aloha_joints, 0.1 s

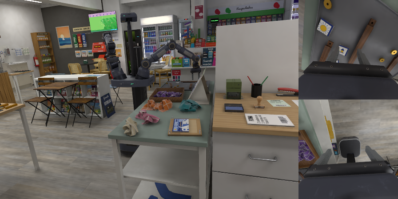R joints -46 35 -18 83 -7 74 33, 445 5 306, 0 0 -100, 0 -100 0, 110. L joints 100 38 -14 67 19 58 -97, -98 720 95, 0 -1 -100, 35 -94 1, 57. Torso joints 558. Base. Camera 2240 969 576, -90 -32 -28, -31 95 -8
[1.748, 0.671, -0.252, 1.171, 0.324, 1.008, -1.698, 0.52, -0.810, 0.618, -0.311, 1.444, -0.125, 1.289, 0.584, 1.00, 0.558, 0.000, 0.000, 0.000]

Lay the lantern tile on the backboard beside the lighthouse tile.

[1.847, 0.763, -0.184, 1.082, 0.311, 0.995, -1.974, 0.52, -0.810, 0.618, -0.311, 1.444, -0.125, 1.288, 0.583, 1.00, 0.558, 0.000, 0.000, 0.000]
